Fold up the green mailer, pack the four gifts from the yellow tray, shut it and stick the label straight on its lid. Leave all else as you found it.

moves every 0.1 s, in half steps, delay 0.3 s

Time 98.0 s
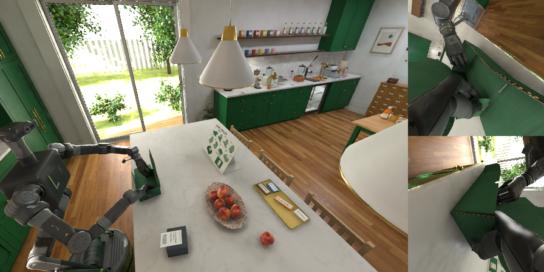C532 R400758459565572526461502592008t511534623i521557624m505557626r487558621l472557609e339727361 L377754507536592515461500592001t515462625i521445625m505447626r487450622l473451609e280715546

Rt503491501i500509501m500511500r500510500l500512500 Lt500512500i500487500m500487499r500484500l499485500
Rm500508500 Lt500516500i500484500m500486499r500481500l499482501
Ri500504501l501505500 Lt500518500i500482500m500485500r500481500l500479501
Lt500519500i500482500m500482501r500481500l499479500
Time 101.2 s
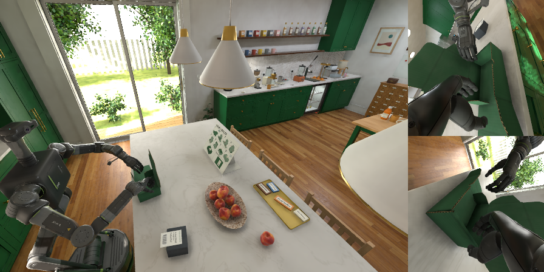C532 R401742459551582525457499590031t515524624i521570625m504570626r487570621l472572609e346718364 L360740503530594517419515556062t515492624i521414625m504415626r487414622l473412609e266717553

R484490518493508517500 L466502488487458494500
R485494517493510517500 L467502491489458495500
R484496518495510517500 L468500489489458495500
R483496516495510517500 L468500489488458497500
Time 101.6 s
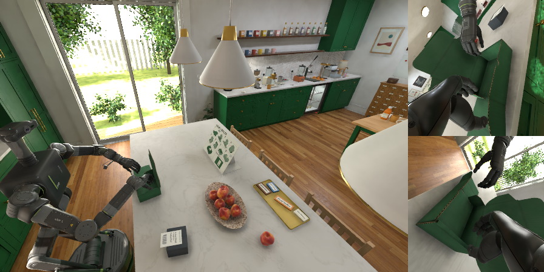C532 R399738462542588520461498592031t515524624i521570625m504570626r487570621l472572609e349714369 L354740501528594517407522530062t515492624i521414625m504415626r487414622l473412609e262723551

R483498518495510517500 L468502489488460497500
R485498517493510517500 L467502491489460495500
R484496518494510515500 L467502491489460495500
R484496518493508517500 L467500491489458495500e510530465
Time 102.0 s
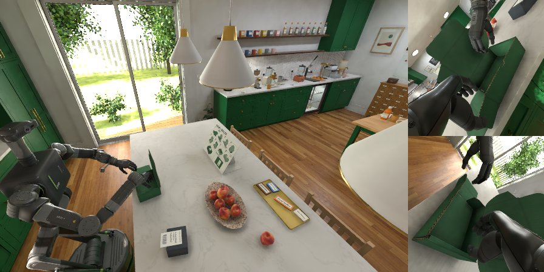C532 R396738465532593514467497594031t515524624i521570625m504570626r487570621l472572609e350713374 L348741500527595517404527502062t515492624i521414625m504415626r487414622l473412609e261730546

R483498518493508517500 L467502491488458497500
R483498516495510517500 L467500491489458495500
R485498517496510515500 L467502491489460495500
R485498517496510515500 L468500489491460495500
